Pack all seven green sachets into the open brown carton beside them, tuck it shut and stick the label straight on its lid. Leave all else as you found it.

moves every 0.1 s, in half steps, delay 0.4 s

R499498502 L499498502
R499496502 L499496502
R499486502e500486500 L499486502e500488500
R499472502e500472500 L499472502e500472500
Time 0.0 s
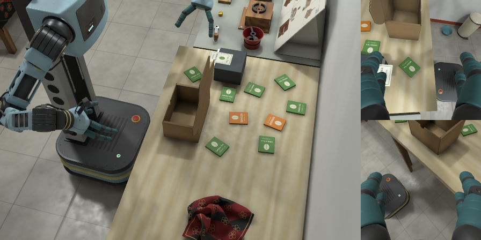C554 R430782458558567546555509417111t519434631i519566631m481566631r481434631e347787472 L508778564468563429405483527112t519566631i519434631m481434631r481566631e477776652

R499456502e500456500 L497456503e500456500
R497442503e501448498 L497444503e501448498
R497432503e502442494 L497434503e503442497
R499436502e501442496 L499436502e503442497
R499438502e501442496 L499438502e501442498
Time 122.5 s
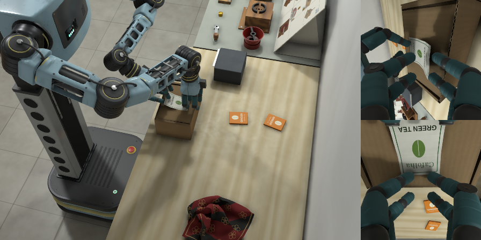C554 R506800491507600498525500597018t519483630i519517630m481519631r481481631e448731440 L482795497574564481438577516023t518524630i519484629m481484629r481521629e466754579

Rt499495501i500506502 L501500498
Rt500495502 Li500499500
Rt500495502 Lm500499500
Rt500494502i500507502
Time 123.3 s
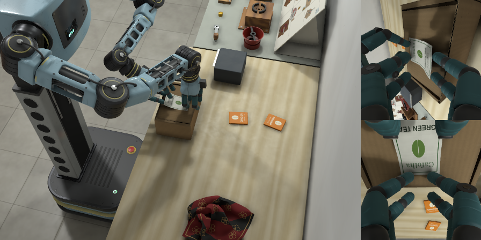C554 R506800491507600498525500597018t519483631i519517631m481519631r481481631e448731440 L482796497574564481438576516033t518525631i519476631m481476631r481524631e466754579

R500496497
R496490499i500509502
R486490501500498497500t500494501e499490486
R476492503t500498500i500501500
R472500505500496500500t500503499i500495499
R478508504t500505499i500494499
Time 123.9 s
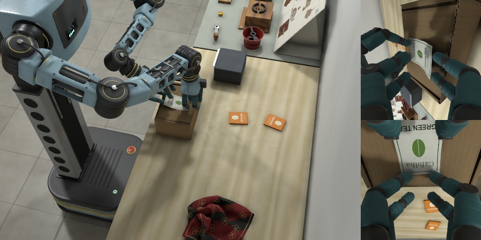C554 R506800491507600498525500597023t519481632i519520631m481519631r481481631e448730440 L482796497574564481438576516033t518525631i519476631m481475631r481524631e466754579

R486516504t500505499
R493518502i500497499 L497500503
R496514502500500500500 L492498506
L488498511
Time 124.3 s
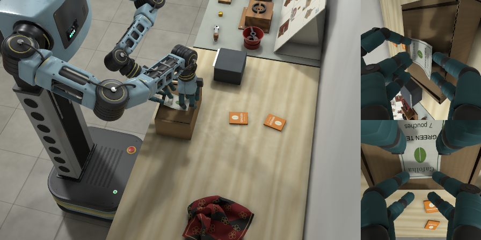C554 R504799491508600498524500597032t519476632i519525632m481519631r481481631e447729438 L482796497574565481438576516033t518525631i519476631m481475631r481524631e466754579

Rt500502500i500498500 L485498511
R497512500 L487498512
Ri500498500 L485496514
L488496511
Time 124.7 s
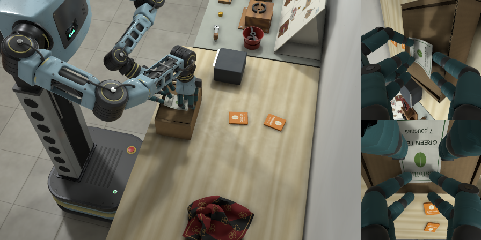C554 R502800491508600498523500597024t518480631i519520631m481519631r481481631e447730438 L481795497574564481438576516033t518525631i519476631m481475631r481524631e466754579

Rt500503500i500497500
L497500503
L499500502
hold
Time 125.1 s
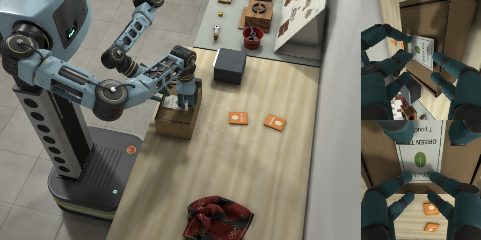C554 R502800491507600498523500597024t518480631i519520631m481519631r481481631e447730438 L479795499574565481438576516033t518525631i519476631m481475631r481524631e465755580

Rt501503499i500497500
R497510500t501501499i500499500m500502500r500498500 L499498504
R497502500 L496492523e508490521
R496490499500500497500i500501500 L496482547e511482542
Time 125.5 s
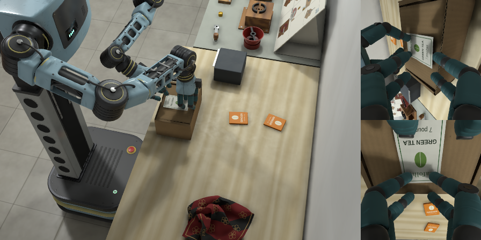C554 R502800491507600498523500597023t518480631i519520631m481519631r481481631e447730438 L478795500574564481438576516033t518525631i519476631m481475631r481524631e465755581

R493484499497500492500t500499501i500501501 L499470568503500505500
R486480504496500483500t500498501i500502501r500499500 L508462582508498515500
R469488508496500480500i500502500 L534458586513496525500
R460498510497500482500 L562454584516494533500
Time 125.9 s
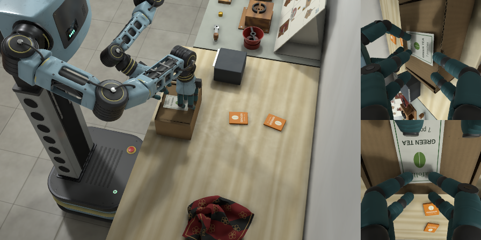C554 R502800491507600498523500597021t519481630i519519631m481520631r481480631e447730438 L478794502574565481437576516033t518525631i519476631m481475631r481524631e465755582

R464508508498500487500 L586458578517494539500e517426581
R478516504 L599460575513496540500
R490520502 L600466574507498541500
R496520502 L596470573503498540500
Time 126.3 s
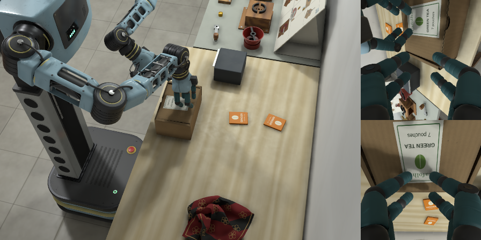C554 R499798492516599496523500597025t519480631i519521631m481521631r481479631e446729434 L481789515568572485431570519033t518525631i519476631m481475631r481524631e467750593

R497516500 L581476563499498534500
R497514500t499500500 L564482548499500526500
R498502499 L540490527498500517500
R496490499t500500501 L521494513
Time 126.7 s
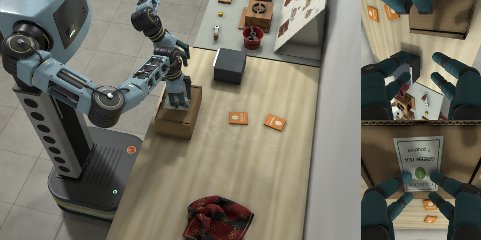C554 R496800493520598495523500597025t519479631i519521631m481521631r481479631e444730432 L497783527550586492416550522033t518525631i519476631m481475631r481525631e469738607

R486484501498500493500i500501501 L505498504500500503500
R473482506498500487500 L499498502
R458488509498500485500
R451500510498500487500
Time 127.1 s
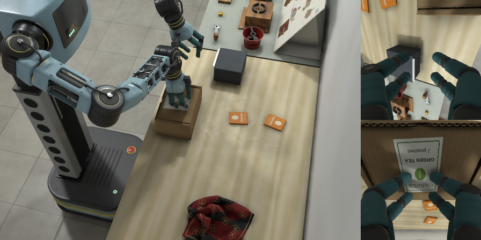C554 R496800493519598495523500597025t518479631i519521630m481521631r481479631e445731433 L506781535537593491410538521033t518525631i519476631m481475631r481525631e468731614

R461510508
R478516504498500496500
R492518501
R496518499
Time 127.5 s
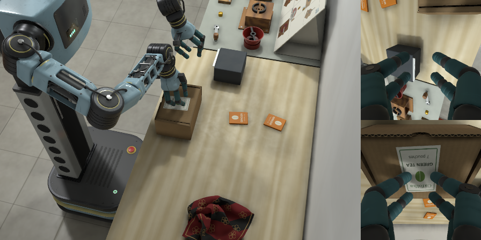C554 R492798494525597494523500597026t519479632i519522631m481521631r481479631e444730431 L507780535536593491410537522033t518525631i519476631m481475631r481525631e468731614

R496516499
R496512499i500499500e502500501
R497502497e503494500
R498486499t501500500
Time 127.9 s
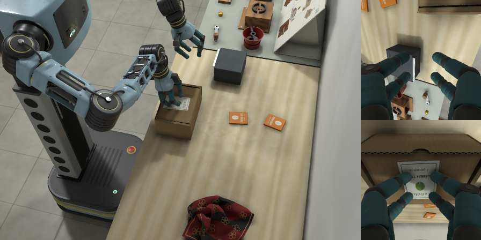C554 R489800495528596493523500597026t519479631i519522631m481521631r481479631e443732430 L507781535536593492410537522033t518525631i519476631m481475631r481525631e468731614

R498470499
R498456499
R496462499
hold
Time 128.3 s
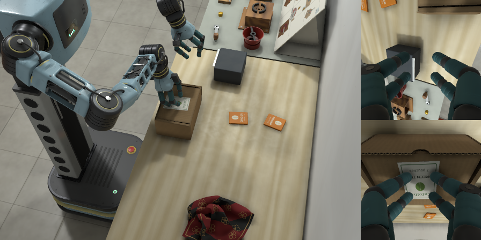C554 R488800495528596493523500597026t518479631i519521631m481521631r481479631e443731430 L507781535536593492410537521033t518525631i519476631m481475631r481525631e468731614

hold
hold
hold
hold
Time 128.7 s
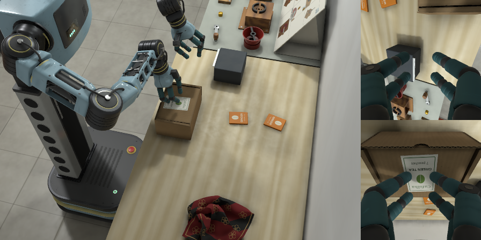C554 R488794495528596493523500597025t519479631i519521631m481521631r481479631e443729429 L507780535536593491410537521033t518525631i519476631m481475631r481525631e468731614

hold
hold
L496498499
hold
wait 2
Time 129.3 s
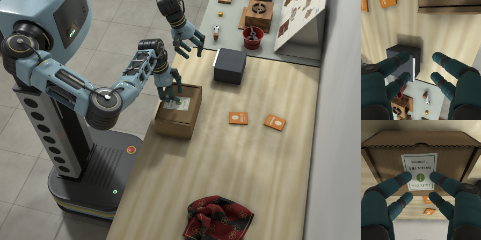C554 R488794495528596493523500597025t519479631i519521631m481521631r481479631e444728429 L507781535536593492410537521033t518525631i519476631m481475631r481525631e468731614

R500482479501498498500t500488500i500512500m500512500r500489500 Lt500511499i500488500m500489500r500512500
R501466453500496497500t500478500i500522500m500522500r500478500 Lt500518499i500481500m500482500r500519500
R501458416500494497500i500521500 L497498497t500517500m500483500r500517500
R499462388500492497500
R498466368498490496500
R495472360500488494500
R491472362498486493500e404462409
